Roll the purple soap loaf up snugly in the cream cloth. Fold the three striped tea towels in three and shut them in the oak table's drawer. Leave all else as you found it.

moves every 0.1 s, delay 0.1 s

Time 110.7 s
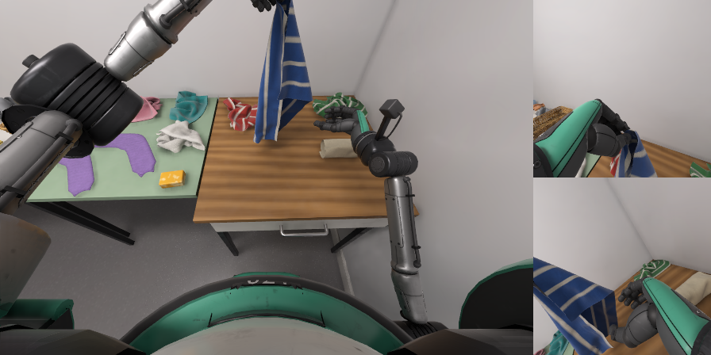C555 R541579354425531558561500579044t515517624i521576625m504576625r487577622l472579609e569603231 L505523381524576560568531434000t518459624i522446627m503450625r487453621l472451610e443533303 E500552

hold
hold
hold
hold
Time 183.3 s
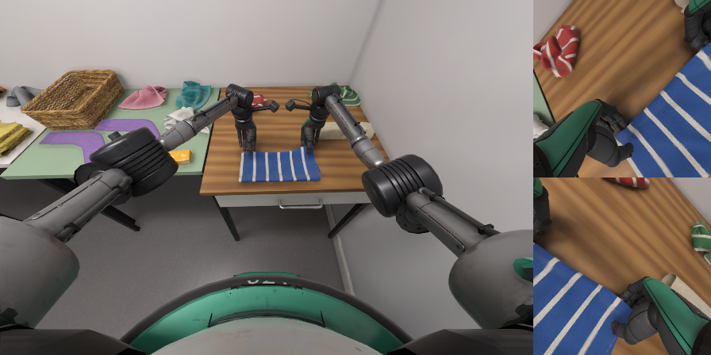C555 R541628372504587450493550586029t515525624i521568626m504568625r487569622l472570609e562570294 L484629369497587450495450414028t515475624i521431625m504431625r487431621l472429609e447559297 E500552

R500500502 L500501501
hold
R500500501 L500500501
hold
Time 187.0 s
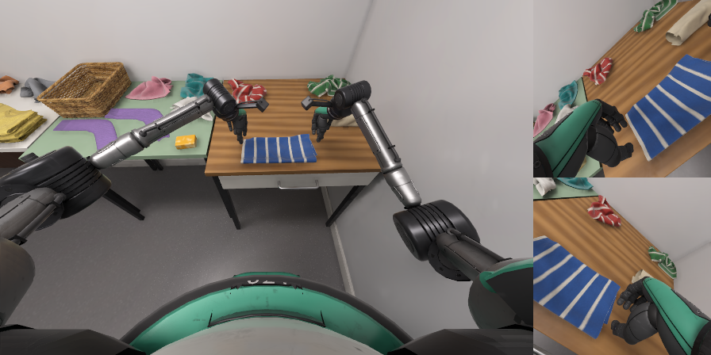C555 R547611373500600491492509599028t515525624i521568626m504568625r487569622l472570609e580583278 L477611370500600491494491401028t515475624i521431625m504432625r487431621l472429609e417562288 E500552

B445500500
B455500500
B467500500
B482500500
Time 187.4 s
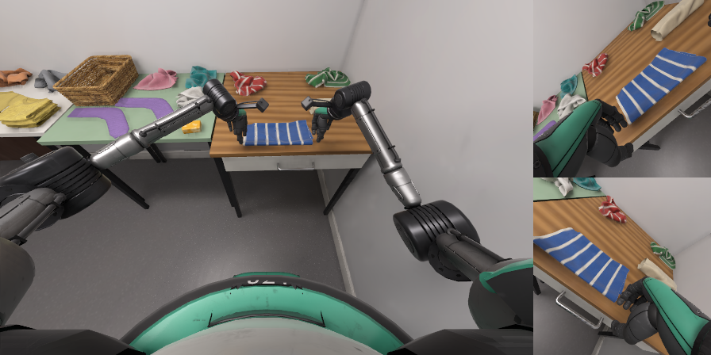C555 R547611374500600492492508599028t515525624i521568626m504568625r487569622l472570609e580583279 L477611370500600492494492401028t515475624i521431625m504432625r487431621l472429609e417562289 E500552

hold
hold
hold
hold
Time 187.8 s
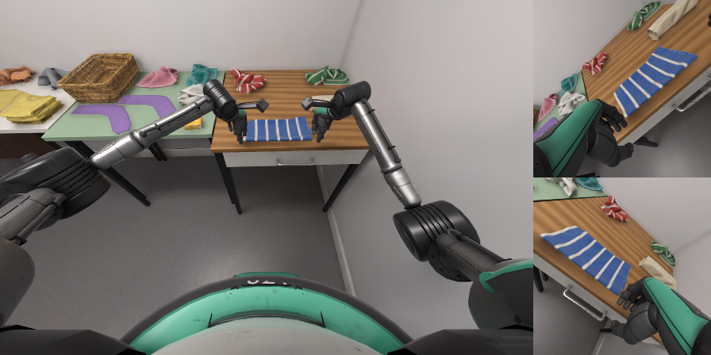C555 R547611373500600491492509599028t515525624i521568626m504568625r487569622l472570609e580583278 L477611370500600491494491401028t515475624i521431625m504432625r487431621l472429609e417562288 E500552

hold
hold
hold
hold
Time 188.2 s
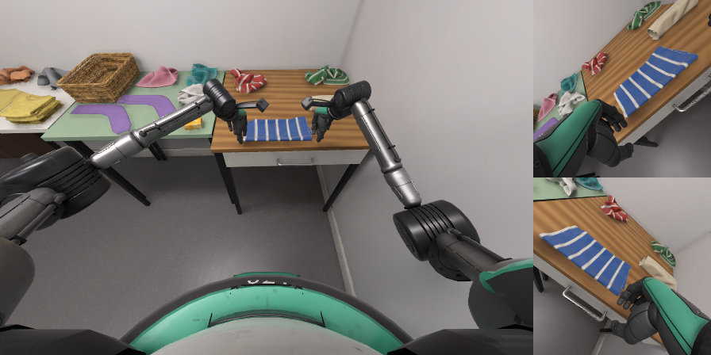C555 R547611373500600491492509599028t515525624i521568626m504568625r487569622l472570609e580583278 L477611370500600491494491401028t515475624i521431625m504432625r487431621l472429609e417562288 E500552

hold
hold
R497505498503500500500
R493512497507501500500
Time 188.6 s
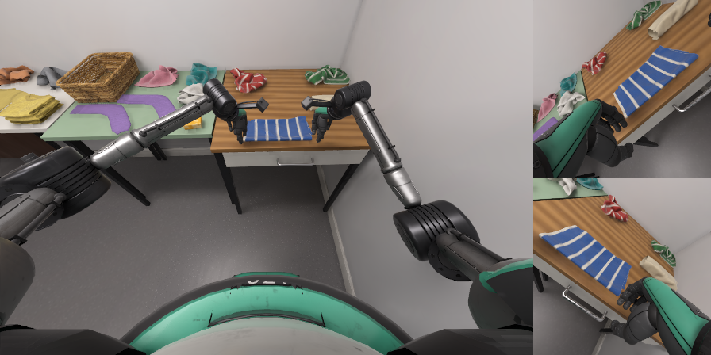C555 R547611373500600491492509599028t515525624i521568626m504568625r487569622l472570609e580583278 L477612370500600491494491401028t515475624i521431625m504432625r487431621l472429609e417562288 E500552

R489521495510501501500
R487526495513501501500
R485529494515501501500
R484529494515502501500
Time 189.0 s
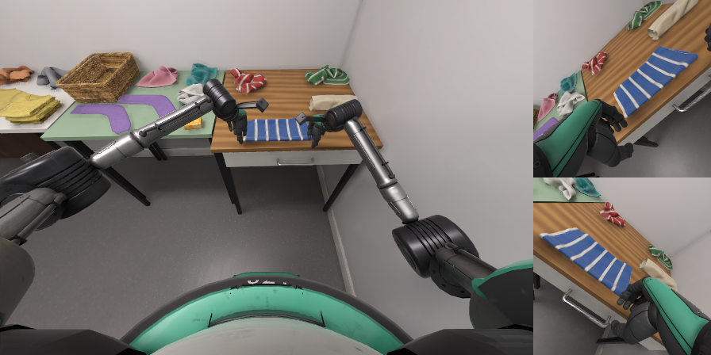C555 R543619372500600504493496600028t515525624i521568626m504568625r487569622l472570609e580589270 L477611370500600491494491401028t515475624i521431625m504432625r487431621l472429609e417562288 E500552

R484529494515502500500
R485529494515501500500
R488528495513501501500
R491526497510501501500
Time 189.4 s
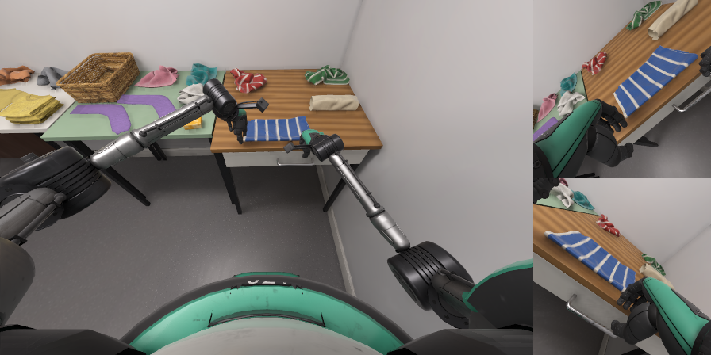C555 R537631371499597525495475597028t515525624i521568626m504568625r487569622l472570609e578596259 L477611370500600491494491401028t515475624i521431625m504432625r487431621l472429609e417562288 E500552

R493523500507500500500
R495522501506500500500
R496521501505500500500
R496521500505500500500
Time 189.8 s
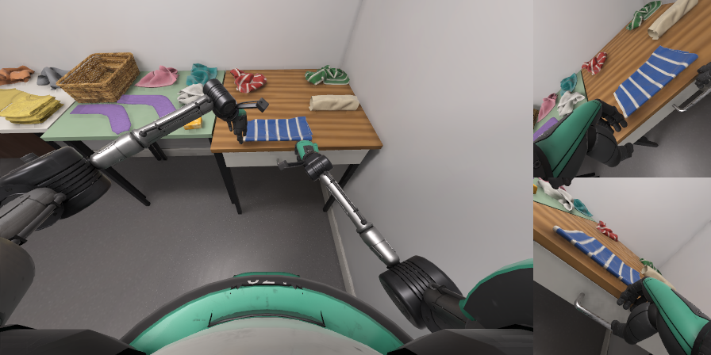C555 R534640371499593536496464593028t515525624i521568626m504568625r487569622l472570609e573599254 L477611370500600491494491401028t515475624i521431625m504432625r487431621l472429609e417562288 E500552

R497517500504500500500e492502497
R497513500503500501500e497501499
R499506501502500500500e500500501
R500502500
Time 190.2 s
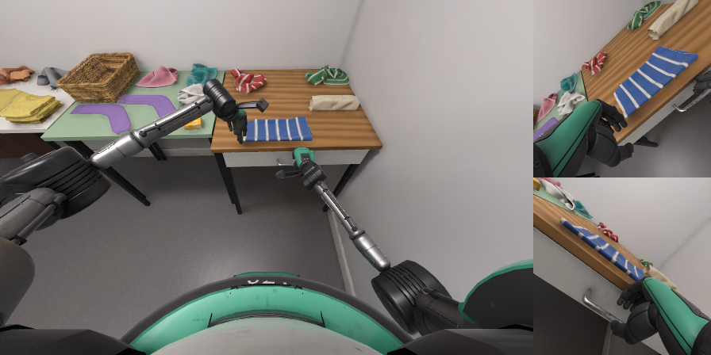C555 R532648371498591541496458591028t515525624i521568626m504568625r487569622l472570609e570600253 L477611370500600491494491401028t515475624i521431625m504432625r487431621l472429609e417562288 E500552

hold
hold
hold
hold
R500502502
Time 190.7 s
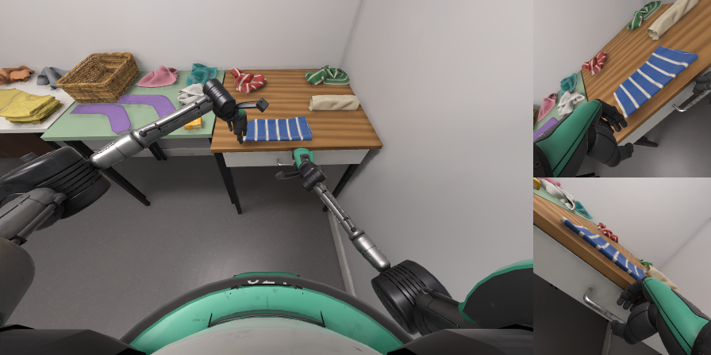C555 R532648371498591542496458591028t515525624i521568626m504568625r487569622l472570609e570600253 L477611370500600491494491401028t515475624i521431625m504432625r487431621l472429609e417562288 E500552

R500504503e502498505
R499506505e502497508
R500508505e501497509
R499510505e496498507
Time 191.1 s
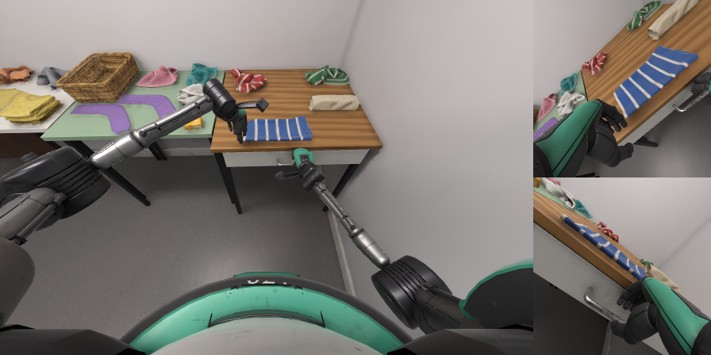C555 R532650372498591542496458591028t515525624i521568626m504568625r487569622l472570609e570599254 L477611370500600491494491401028t515475624i521431625m504432625r487431621l472429609e417562288 E500552

R499510505e494499506
R500511503e493500504
R501512503m500502500e493500504
R500513503e493499504
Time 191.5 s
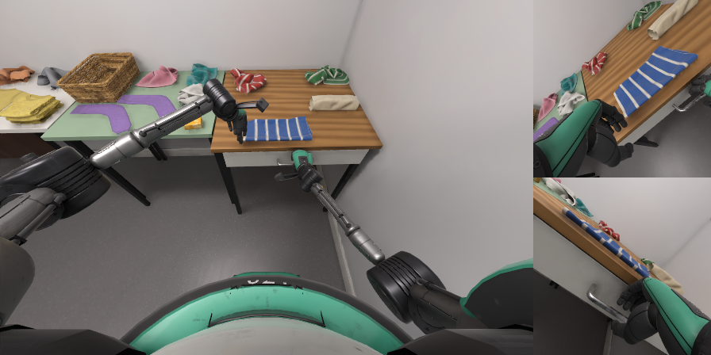C555 R532654374498590543496457590027t515525624i521568626m504567625r487569622l472570609e568599257 L477611370500600491494491401028t515475624i521431625m504432625r487431621l472429609e417562288 E500552

R500512503m500503500
R500510503
R500507501
R500504500
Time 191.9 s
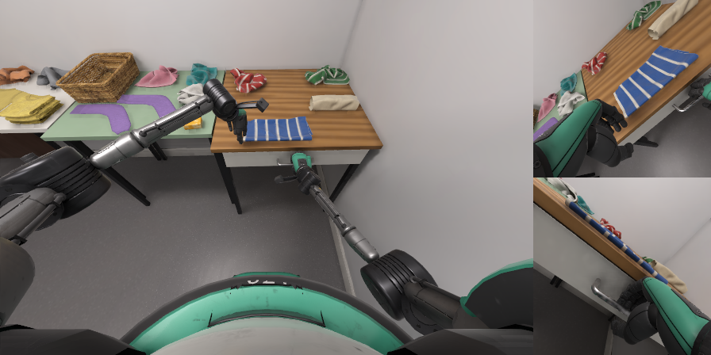C555 R532659374498590543496457590028t515525624i521568626m504568625r487569622l472570609e565599257 L477611370500600491494491401028t515475624i521431625m504432625r487431621l472429609e417562288 E500552

hold
hold
R500500501t500504500i500494499m500496500r500495500l500495500
R500500502
R500500503t500504500i500495500m500496500r500495500l500495500
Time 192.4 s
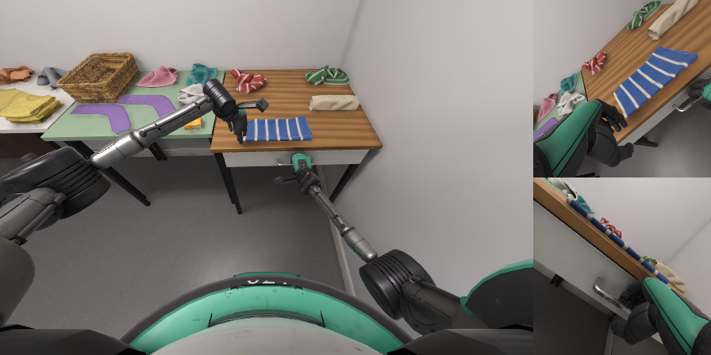C555 R532659374498590543496457590027t515526624i521567626m504568625r487568622l472570610e565599258 L477611370500600491494491401028t515475624i521431625m504432625r487431621l472429609e417562288 E500552

Rt500504500i500496500m500496500r500495500l500494500
R500500502i500497500m500496500r500495500l500494500
R500500502t500503500i500495500m500496500r500495500l500494500
Rt500504500m500496500r500495500l500500499
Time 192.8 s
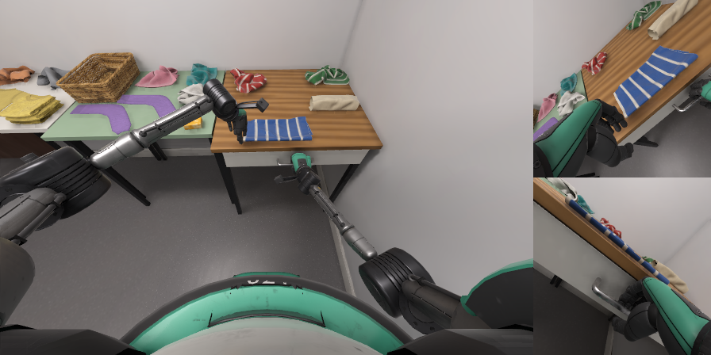C555 R532659375498590543496457590015t515531624i521561625m504562625r487561622l472563610e564599258 L477611370500600491494491401028t515475624i521431625m504432625r487431621l472429609e417562288 E500552

Ri500496500m500496500r500495500
Rt500504500i500495500m500496500r500495500
Rt500504500i500495500m500496500r500494500
Rt500504500i500495500m500496500r500499499
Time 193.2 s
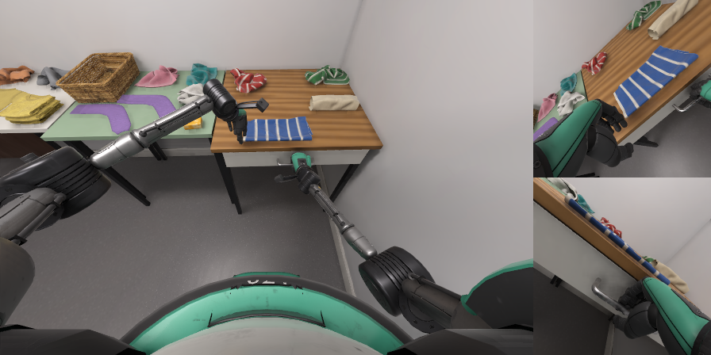C555 R532659375498591542496458591006t515535624i521556625m504556625r487556622l472563609e564598259 L477611370500600491494491401028t515475624i521431625m504432625r487431621l472429609e417562288 E500552

Rt500504500i500500499m500496500
Rt500504500i500500499m500496500
Rt500504500
Rt499500500i500499500m500501500l500501500
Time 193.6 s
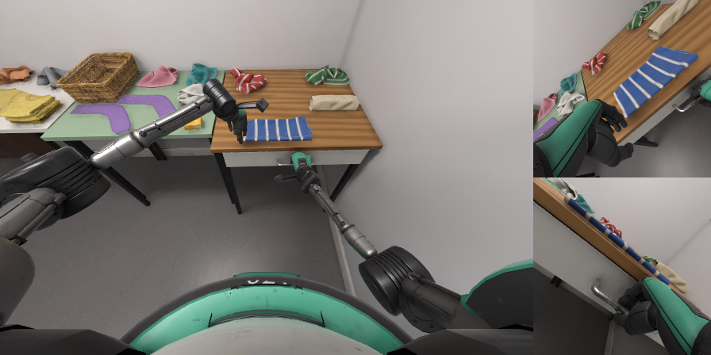C555 R532659375498591542496458591000t515540624i521555625m504552625r487555622l472563609e564598259 L477611370500600491494491401028t515475624i521431625m504432625r487431621l472429609e417562288 E500552

Rt501509496i500493498m500499499
Rt503522489i499486494m501495497r501497499l500499500
Rt505534480i498479490m501490495r501495498
Rt505534479i498478489m501490495r501494498
R500498497t505532480l501498500
